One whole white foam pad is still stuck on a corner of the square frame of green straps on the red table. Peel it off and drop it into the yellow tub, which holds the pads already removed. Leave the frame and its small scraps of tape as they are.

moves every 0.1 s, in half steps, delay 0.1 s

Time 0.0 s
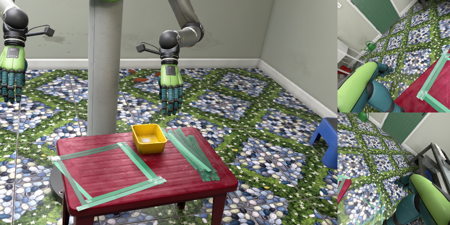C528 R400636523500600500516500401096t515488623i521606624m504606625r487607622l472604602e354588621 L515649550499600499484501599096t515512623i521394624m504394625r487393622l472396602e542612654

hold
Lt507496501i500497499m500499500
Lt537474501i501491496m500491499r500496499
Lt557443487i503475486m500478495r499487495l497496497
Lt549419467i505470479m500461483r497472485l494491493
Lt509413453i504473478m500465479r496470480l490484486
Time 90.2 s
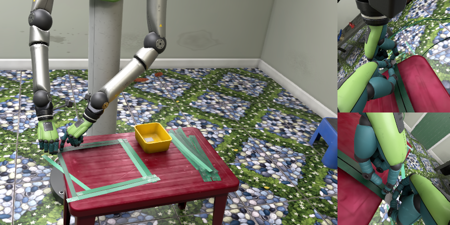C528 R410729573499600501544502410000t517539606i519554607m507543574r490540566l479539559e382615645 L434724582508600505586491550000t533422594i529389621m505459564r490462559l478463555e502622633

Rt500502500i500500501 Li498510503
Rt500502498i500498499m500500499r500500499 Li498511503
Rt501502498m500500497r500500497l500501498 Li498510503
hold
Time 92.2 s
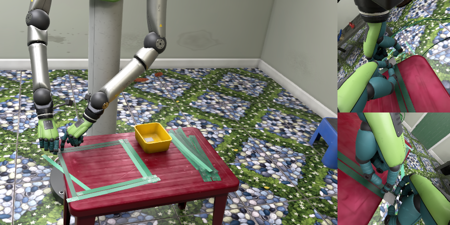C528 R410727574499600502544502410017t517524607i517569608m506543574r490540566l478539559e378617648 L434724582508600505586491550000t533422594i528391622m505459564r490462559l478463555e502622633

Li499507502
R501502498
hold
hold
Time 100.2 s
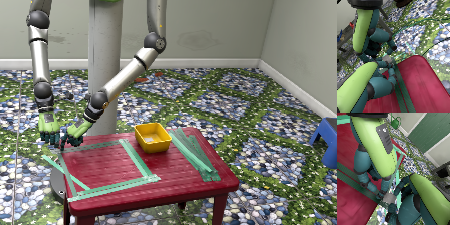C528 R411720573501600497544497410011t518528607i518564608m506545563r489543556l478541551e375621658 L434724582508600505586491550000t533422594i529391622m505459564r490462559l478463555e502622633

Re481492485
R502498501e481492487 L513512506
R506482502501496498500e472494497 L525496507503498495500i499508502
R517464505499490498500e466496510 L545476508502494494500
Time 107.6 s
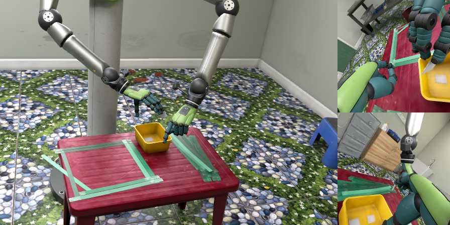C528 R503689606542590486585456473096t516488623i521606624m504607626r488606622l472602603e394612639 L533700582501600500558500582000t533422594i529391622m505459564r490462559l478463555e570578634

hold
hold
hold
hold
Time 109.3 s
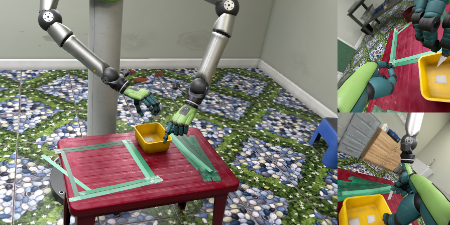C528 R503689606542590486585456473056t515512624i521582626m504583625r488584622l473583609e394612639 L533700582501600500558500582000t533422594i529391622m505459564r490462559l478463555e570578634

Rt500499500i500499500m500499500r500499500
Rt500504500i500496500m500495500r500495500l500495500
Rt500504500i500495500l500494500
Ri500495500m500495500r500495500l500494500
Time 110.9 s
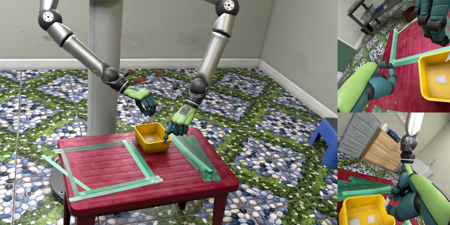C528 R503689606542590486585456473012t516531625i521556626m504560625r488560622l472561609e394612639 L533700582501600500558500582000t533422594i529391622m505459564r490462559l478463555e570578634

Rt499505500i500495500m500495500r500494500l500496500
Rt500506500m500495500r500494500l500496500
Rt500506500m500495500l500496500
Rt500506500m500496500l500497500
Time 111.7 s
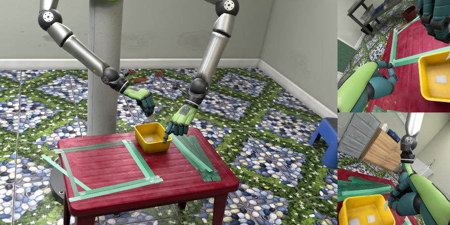C528 R503689606542590486585456473000t515543624i521551626m504550625r488551622l472553609e394612639 L533700582501600500558500582000t533422594i529391622m505459564r490462559l478463555e570578634

Rt501504498i499495498m500499500
Rt501500499i499497499m500500501
Rt501501499i500497499
hold
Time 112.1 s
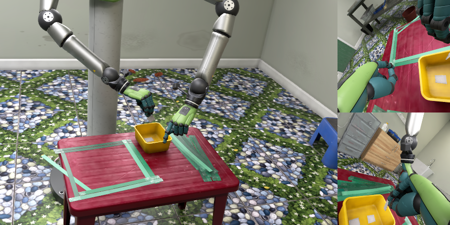C528 R503689606542590486585456473000t514542624i521551626m504550625r488551622l472553609e394612639 L533700582501600500558500582000t533422594i529391622m505459564r490462559l478463555e570578634

Rm500500499
hold
hold
hold
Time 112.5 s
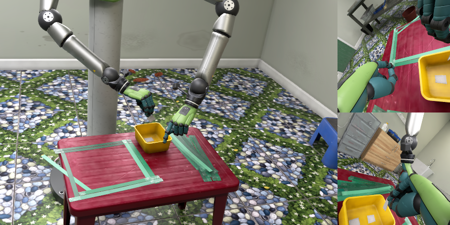C528 R503689606542590486585456473000t514542623i521551626m504550624r488551622l472553609e394612639 L533700582501600500558500582000t533422594i529391622m505459564r490462559l478463555e570578634

hold
hold
Lt500501501
Lt499511513i496500501m500500501
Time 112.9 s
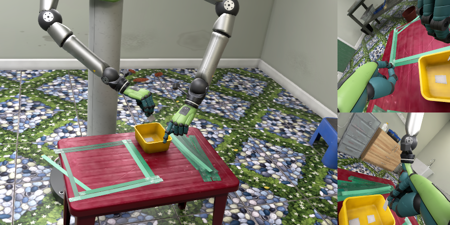C528 R503689606542590486585456473000t514542623i521551626m504550624r488551622l472553609e394612639 L533700582501600500558500582000t533422594i529391622m505459564r490462559l478463555e570578634

Lt496532526i492502501m501499505r500499501
Lt490568530i491504502m501498507r500499503l500500501
Lt487573517i493504501m501499506r500498506l500499504
Lt487555502i494502501m500499505
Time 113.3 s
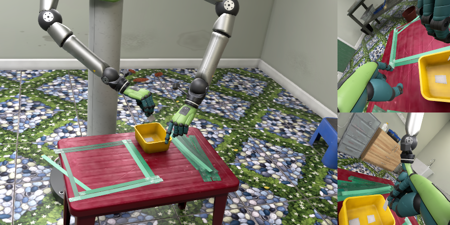C528 R503689606542590486585456473000t514542623i521551626m504550624r488551622l472553609e394612639 L533700582501600500558500582029t526470627i520393623m506458569r490462561l478463555e570578634

Ri500498499 Lt491528495m500498504
Lt496512496r500499502l501499501
Ll501499501
hold
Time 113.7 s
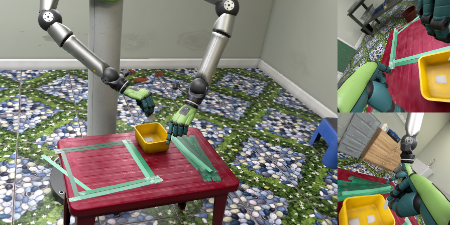C528 R503689606542590486585456473000t514542623i522551625m504550624r488551622l472553609e394612639 L533700582501600500558500582070t516510623i516394624m506456574r490460566l478462559e570578634

hold
Lt500500501
L499500502501498502500t499489502i499504501
L498494506502496507500t499483502i499510502
L495488509505494514500t500485501i500513502
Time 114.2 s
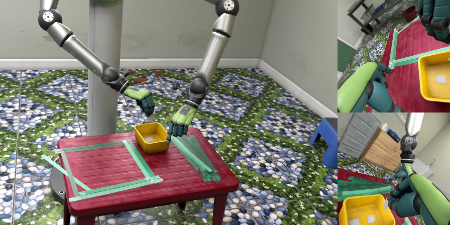C528 R503689606542590486585456473000t515542623i522551625m504550624r488551622l472553609e394612639 L533700582500600500557500582069t515509624i515395624m506456574r490459566l479461560e570578633

L491482516509492521500t500489500i500514501
L488478520514490526500t500489500i500511500
L486480523515488529500t500487500i500509500
L483484524513488528500t500487500i500509500
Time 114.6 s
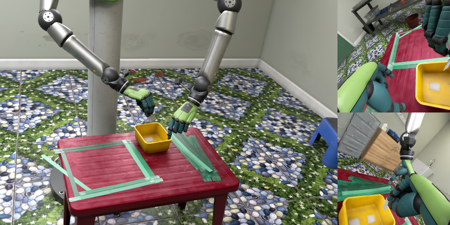C528 R503689606542590486585456473000t515542623i522551625m504550624r488551622l472553609e394612639 L531696585485599506552502585042t515491625i515413626m506456574r490459566l479461560e570573628

L483486526513488528500t500490500i500510500
L481488526513488528500t500498500i500511500
L479492525513490528500t500498500i500506500
L475494524513490528500i500503499
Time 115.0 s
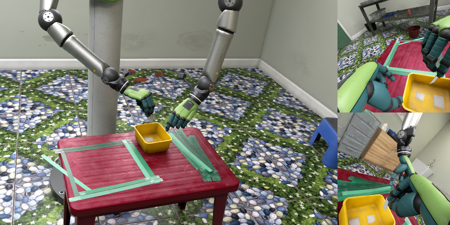C528 R503689606542590486585456473000t515542623i522551625m504550624r488551622l472553609e394612639 L526693591463592514543504590023t515478625i515425626m506456574r490459566l479461560e570571626

Ri499497499 L475498524513488528500t501490498i501510498m500500498r500500498l500500499
L477500525513488528500t500499500i500502500m500501500r500501500l501500500
L474502526513488528500t500494499i500507499m500500499r500500499l500500499
Ri500497499 L475502522514488526500t499503501i499498501m500500501r500500501l500500501
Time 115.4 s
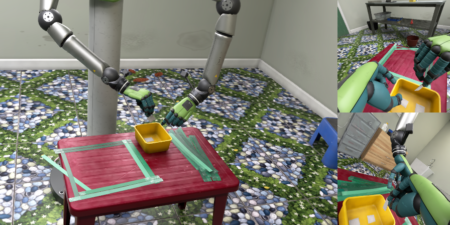C528 R503689606542590486585456473000t514542623i521551625m504550624r488551622l472553609e394612639 L520692597443580518535503594014t516473624i516433625m506456573r490460565l479461559e569575626

L478504519511490522500
L484504514508494517500t500503500e486522496
L487504511507496512500i500499500e489516495
L493502504504496507500e492510498
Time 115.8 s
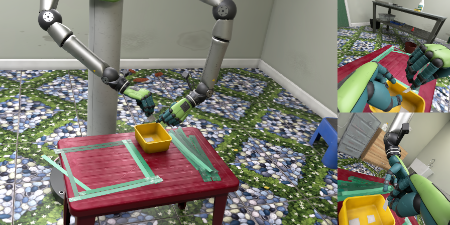C528 R503689606542590486585456473000t514542623i521551625m504550624r488551622l472553609e394612639 L515692602429568520528500596017t515476625i515431626m506457574r490460566l478461560e566580627

L497500503501498504500
hold
hold
L491508502
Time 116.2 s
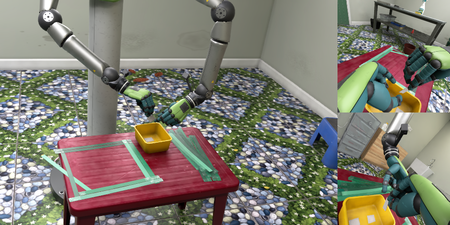C528 R503689606542590486585456473000t514542623i521551625m504550624r488551622l472553609e394612639 L514692602426564520526500597018t515476624i515430626m506456574r490460566l478461560e565582626

L482516505
L481516507
L484514506
L487510503
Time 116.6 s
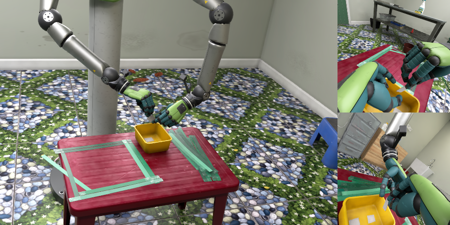C528 R503689606542590486585456473000t514542623i521551625m504550624r488551622l472553609e394612639 L511694603426564520526500597018t515476624i515430626m506456574r490460566l478461560e563584627

L489508501
hold
hold
Lt500498500i500504500
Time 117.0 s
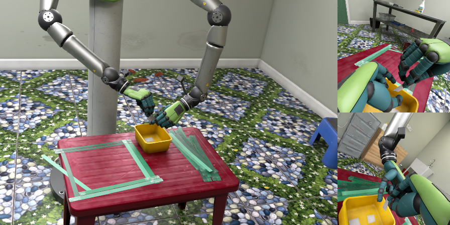C528 R503689606542590486585456473000t514542623i521551625m504550624r488551622l472553609e394612639 L509696604426564520526500597018t515476624i515430626m506456574r490460566l478461560e562586627

L499500502t500496500i500506500
Lt500496500i500506499
Lt500496500i501506499
Lt500497500i501505500
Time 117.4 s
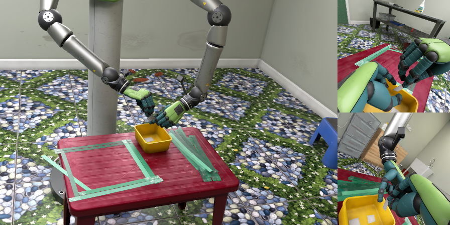C528 R503689606542590486585456473000t514542623i521551625m504550624r488551622l472553609e394612639 L509696604426564520526500597012t515473624i515435626m506456574r490460566l478461560e562586627

Lt500497500
Lt500497500i500504500
Lt500496500i500505500
Lt500496500i500505500
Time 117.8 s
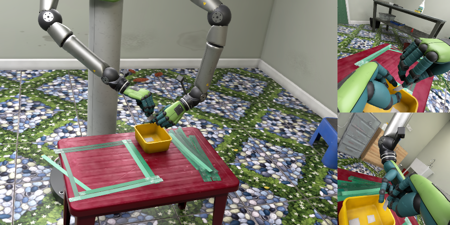C528 R503689606542590486585456473000t514542623i521551625m504550624r488551622l472553609e394612639 L509696604426564520526500597006t515469624i516441625m506456574r490460566l478461560e562586627

Lt500496500i501505500
Lt500496500i501505500
Lt500496500
Lt499496500
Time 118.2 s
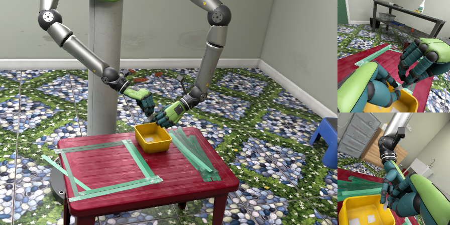C528 R503689606542590486585456473000t514542623i521551625m504550624r488551622l472553609e394612639 L509696604426564520526500597000t516464624i517446626m506456574r490460566l478461560e562586627

Lt500496500
Lt500495500
Lt500497500i500503499
R500500500 Lt500495498i501508498m500500499r500500499l501500499
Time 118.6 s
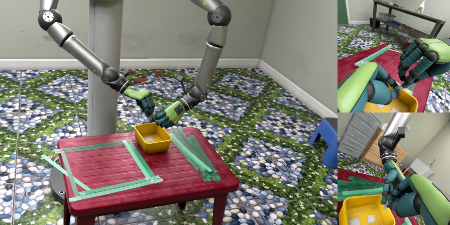C528 R503689606542590486585456473000t514542623i521551625m504550624r488551622l472553609e394612639 L509696604426564520526500597000t515461625i517447626m506456574r490460566l478461560e562586627

Lt500491497i502512496m500500497r500500497l501500497
Lt501489496i503514495
Lt501487495i502512496m500500497r500500497l501500497
Lm500500497r500500497l501499497
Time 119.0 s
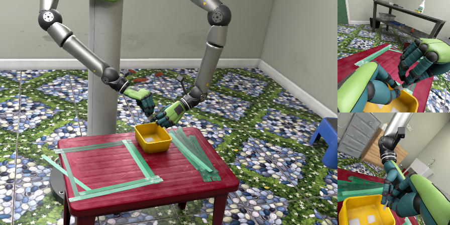C528 R503689606542590486585456473000t514542623i521551625m504550624r488551622l472553609e394612639 L509696604426564520526500597000t515461625i518450625m506456572r490460564l479461557e562586627

Lm500500497
Lm500500497r500500497l500500498
Li501510496m500500497l500500498
L502502499501500498500m500500497r500499497l500500498
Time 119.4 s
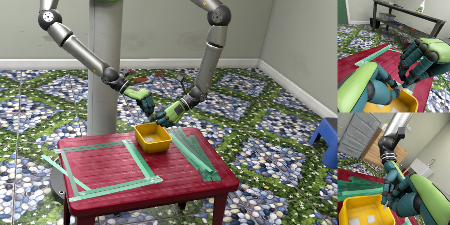C528 R503689606542590486585456473000t514542623i521551625m504550624r488551622l472553609e394612639 L509696604426564520526500597000t515461624i518450625m506456568r490460561l479460554e562586627

L504506499499500496500
L506512500497500495500m500500497r500499498l500499498
Rt501504500i499496499 L509520498498500493500
L507526498498500491500
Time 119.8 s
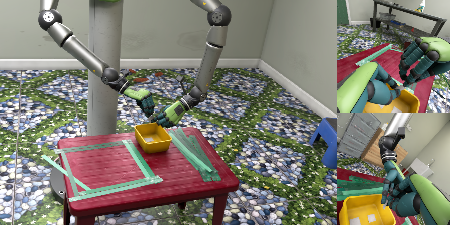C528 R503689606542590486585456473000t515542623i522551626m504550624r488551622l472553609e394612639 L509697604428566520526500597000t515462625i518451625m506456565r490459558l479460552e562586627

L504530499497500489500t502487496i500508497m500499499r500499499l500499499
Rt501503499i500497499 L500530500497500489500
L498526501499500489500
L498518501498500493500r499499499
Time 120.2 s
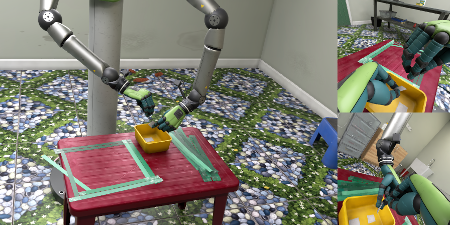C528 R503689606542590486585456473000t514542624i521552626m504550625r488551622l472553609e394612639 L511704603433572518526500597000t515462625i517451625m506455563r490458557l478459551e560590628

L498510499499500496500
L498504499499500498500
hold
L500500500
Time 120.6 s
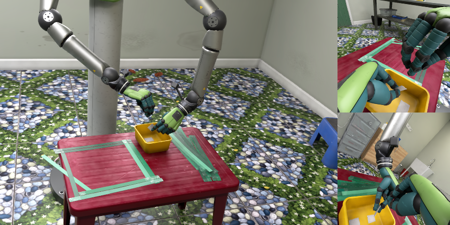C528 R503689606542590486585456473000t515542624i521552626m504550624r488551622l472553609e394612639 L510707603436574518526500597000t515462625i517451625m506455562r490457556l478458551e559591629

hold
Lt502490497i501506498
Lt501497499i501502499
Lt500501500i500499500
Lt500502500
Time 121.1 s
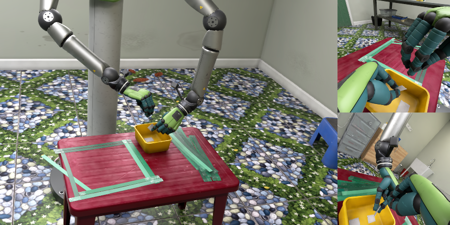C528 R503689606542590486585456473000t515542624i521552626m504550624r488551622l472553609e394612639 L510707603436575517526500597000t515462625i517451625m506455562r490457556l478458551e559591629

Lt500501500i499497501
Rt500502499 Lt500501499i499496501
Lt500504499i498491501m500500502r500501501l500501501
Lt500511499i497483501m500501506r501503503l501503503
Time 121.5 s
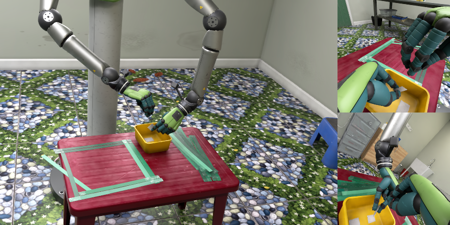C528 R503689606542590486585456473000t514542624i521551626m504550624r488551622l472553609e394612639 L510707603436575517526500597000t515465625i517450625m506455562r490457556l478458551e559591629

Lt501518499i498479501m500502507r500502506l500501504
Lt501523499i499481499m500501507l501501503
Lt501524498i500485499m500500505r500500503l501500505
Rt501503499 Lt500518498i500492499r500500502
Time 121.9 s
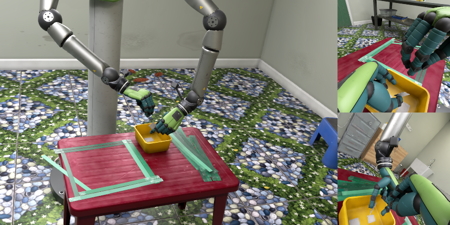C528 R503689606542590486585456473000t514542624i521551626m504550624r488551622l472553609e394612639 L510707603436575517526500597023t516482624i515430626m507457570r490460561l478460554e559591629

Lm500500502r500500502l500500504
Lt500502500m500500502r500500502l500500502
Lt500497501r500500502
Lt500494501r500500502
